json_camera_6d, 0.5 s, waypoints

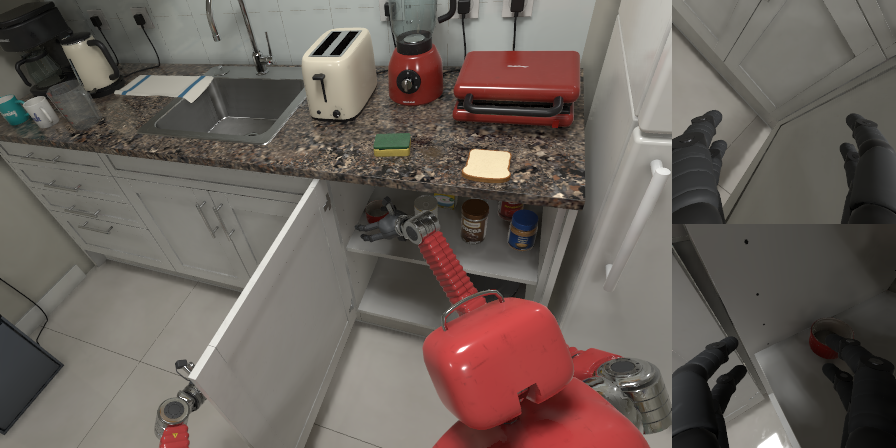R 122 -4 1331, -45 -5 89, 77 -52 36, 94, tips 18 -57 149, 18 53 149, -18 53 149, -18 -53 149. L -293 366 1172, 36 -36 86, 61 -61 -50, 126, tips 18 74 147, 18 -74 147, -18 -74 147, -18 74 147. Camera 1054, -16 -71 -69
{"right": {"position": [0.122, -0.004, 1.331], "rotation": [-0.447, -0.850, -0.279, 0.772, -0.524, 0.360], "gripper": 0.094, "thumb": [0.018, -0.057, 0.149], "index": [0.018, 0.053, 0.149], "middle": [-0.018, 0.053, 0.149], "ring": [-0.018, -0.053, 0.149]}, "left": {"position": [-0.293, 0.366, 1.172], "rotation": [-0.710, -0.704, 0.003, 0.607, -0.614, -0.504], "gripper": 0.126, "thumb": [0.018, 0.074, 0.147], "index": [0.018, -0.074, 0.147], "middle": [-0.018, -0.074, 0.147], "ring": [-0.018, 0.074, 0.147]}}

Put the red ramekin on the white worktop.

{"right": {"position": [0.151, -0.068, 1.418], "rotation": [-0.351, -0.894, -0.278, 0.883, -0.415, 0.220], "gripper": 0.114, "thumb": [0.018, -0.065, 0.146], "index": [0.018, 0.065, 0.147], "middle": [-0.018, 0.065, 0.147], "ring": [-0.018, -0.065, 0.147]}, "left": {"position": [-0.293, 0.366, 1.173], "rotation": [-0.710, -0.704, 0.004, 0.607, -0.614, -0.505], "gripper": 0.126, "thumb": [0.018, 0.074, 0.147], "index": [0.018, -0.074, 0.147], "middle": [-0.018, -0.074, 0.147], "ring": [-0.018, 0.074, 0.147]}}
